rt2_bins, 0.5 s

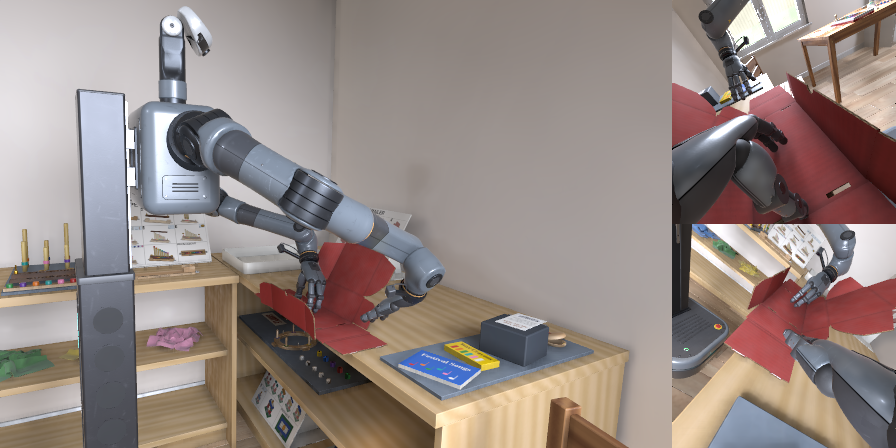R 488 -329 794, 0 -3 -100, 8 100 -3, 29, tips 59 103 74, 33 144 95, 6 153 101, -22 144 97. L 445 48 780, -23 -5 -97, -2 100 -4, 80, tips 17 2 124, 28 -95 125, 6 -95 125, -13 -40 67. Base. Camera -182 -1169 1216, 51 85 -13, 86 -51 3

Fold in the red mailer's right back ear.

0 164 137 118 135 127 126 180 128 128 128 128 128 128 128 128 128 128 128 128 128 128 128 128 128 128 42 128 128 128 128 128 128 128 128 127 128 128 128 128 128 128
